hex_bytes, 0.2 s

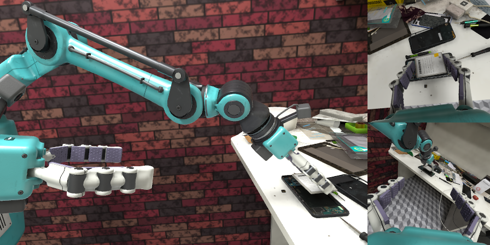R -77 134 278, 84 29 46, 51 -14 -85, 116. L 271 278 458, 69 73 4, 5 0 -100, 78. Camera 332, -2 28 96, 100 7 0

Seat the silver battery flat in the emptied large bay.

8008008008008008000017CA8188397FB7FA8165FA
